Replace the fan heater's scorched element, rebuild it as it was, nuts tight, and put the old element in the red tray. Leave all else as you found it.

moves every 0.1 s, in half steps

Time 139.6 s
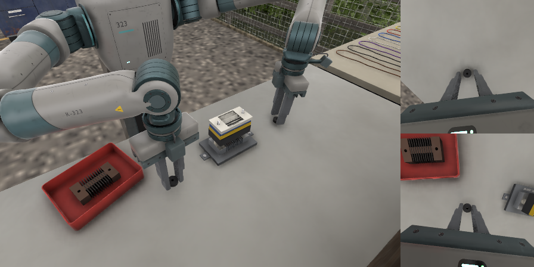C543 R483610329500600500578500562026e398556327 L564620395500600500512500401040e589535474

R566398586500456500500e582434518
R569400591500454500500e584416525
R570402594500452500500e589420530 L497498503499500498473
R573412597500452500500e592428535
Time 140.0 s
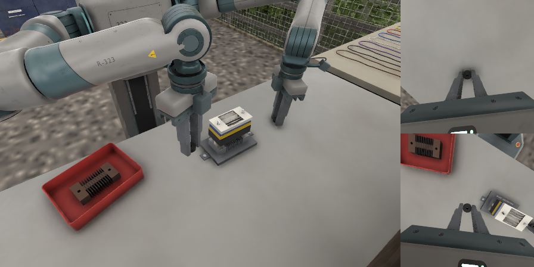C543 R493596341500600500563500578026e411544330 L564622395500600500512500401025e590536474

R578426602500448500500e597448539 L498498501
R579452604500448500500e601468542 L498498499500500500500
R576478601501448498500e597484541
R558504578501460498500
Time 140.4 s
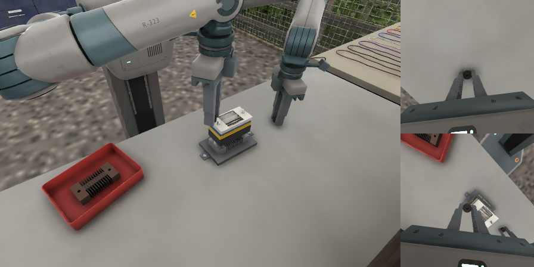C543 R508587358499600500535501594026e426537336 L564622395500600500512500401025e590536474

R536522551501474498500
R516522525 L498498501
hold
hold
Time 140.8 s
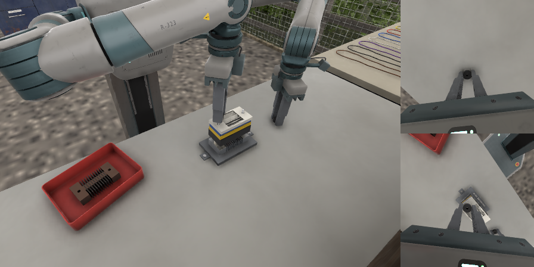C543 R511590363500600500528500596026e432538338 L564622395500600500512500401025e590536474

R498500501
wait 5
R496498499
hold
hold
R496502499
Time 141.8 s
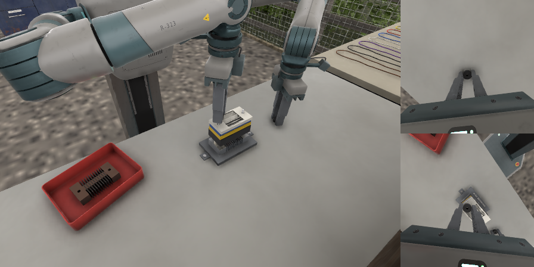C543 R511590362500600500528500596026e432539338 L564622395500600500512500401025e590536474

R496506499
R496510499
R498512501
R498514501
